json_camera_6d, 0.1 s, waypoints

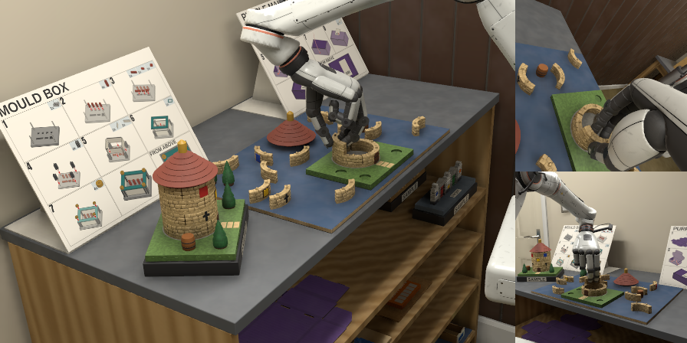R 169 -72 1601, 9 91 41, 99 -12 3, 10, tips 22 50 176, 34 80 178, 9 83 178, -14 60 80, -31 59 72. Base. Camera 708, -6 -90 -43
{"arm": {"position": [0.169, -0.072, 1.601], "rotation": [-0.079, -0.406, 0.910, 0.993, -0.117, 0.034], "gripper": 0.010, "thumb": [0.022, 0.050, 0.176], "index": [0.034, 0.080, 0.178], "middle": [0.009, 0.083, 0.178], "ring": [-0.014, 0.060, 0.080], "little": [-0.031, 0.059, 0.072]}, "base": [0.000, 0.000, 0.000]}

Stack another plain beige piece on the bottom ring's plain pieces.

{"arm": {"position": [0.169, -0.069, 1.602], "rotation": [-0.082, -0.409, 0.909, 0.993, -0.112, 0.039], "gripper": 0.000, "thumb": [0.022, 0.053, 0.176], "index": [0.033, 0.078, 0.178], "middle": [0.009, 0.081, 0.177], "ring": [-0.014, 0.061, 0.080], "little": [-0.031, 0.059, 0.072]}, "base": [0.000, 0.000, 0.000]}
